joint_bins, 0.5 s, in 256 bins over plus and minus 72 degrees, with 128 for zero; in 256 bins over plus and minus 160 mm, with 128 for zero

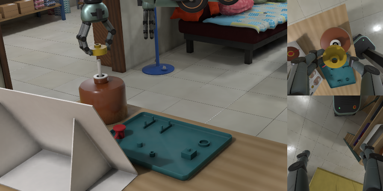R joints 15 -6 98 -7 -113 -91, 488 -204 199, 0 0 -100, 0 100 0, 126, tips 0 -75 146, 12 74 147, -12 74 147. L joints 39 -7 69 -6 -107 42, 608 179 246, 1 0 -100, -77 -63 -1, 50, tips 0 34 145, 12 -34 147, -12 -33 146. Torso joints 931. Base. Camera 238 1530 645, 16 -91 -38, -99 -14 -7

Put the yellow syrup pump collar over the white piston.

128 128 128 129 128 128 255 128 128 128 128 128 128 128 128 128 129 127 118 126 135 131 72 128 128 128 128 128 128 128 128 128 128 128 128 128
